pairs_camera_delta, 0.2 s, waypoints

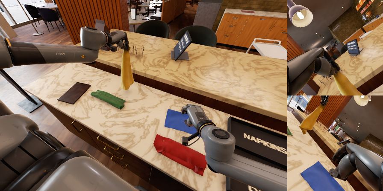R 205 104 559, -1 31 95, -1 -95 31, 26, tips 16 25 123, 25 68 125, 6 68 125, -15 68 121. L -95 -263 637, 26 26 93, -44 89 -12, 0, tips 12 -45 123, 23 -46 123, 6 -56 127, -12 -44 119. Base. Head 29 46. Camera 643, 0 -70 -72

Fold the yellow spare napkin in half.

R: position x=+4 y=+0 z=+0 rotation rx=+0.9 ry=-0.1 rz=+0.2 grip=+1 thumb thumb_x=+0 thumb_y=+0 thumb_z=+0 index index_x=+0 index_y=+0 index_z=+0 middle middle_x=+0 middle_y=+0 middle_z=+0 ring ring_x=+1 ring_y=-1 ring_z=+0 | L: position x=+11 y=-3 z=-20 rotation rx=+0.4 ry=+1.4 rz=+0.3 grip=+1 thumb thumb_x=+8 thumb_y=-27 thumb_z=-13 index index_x=-1 index_y=+14 index_z=-7 middle middle_x=+0 middle_y=+14 middle_z=-7 ring ring_x=+0 ring_y=+0 ring_z=+0
